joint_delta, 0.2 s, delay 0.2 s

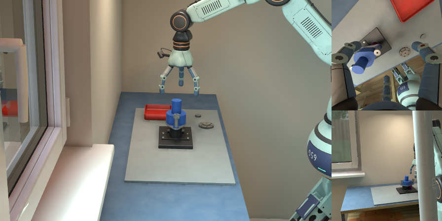R joints 34 30 81 6 62 138, 455 -313 172, -1 0 -100, -100 -9 1, 123, tips 0 -70 147, 60 35 147, -60 35 147. Torso joints 241. Base. Camera 1174 1484 781, -33 -88 -34, -94 34 3

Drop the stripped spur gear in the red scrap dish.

R527466607510432207472t500510500i484490500m515491500 B500500500
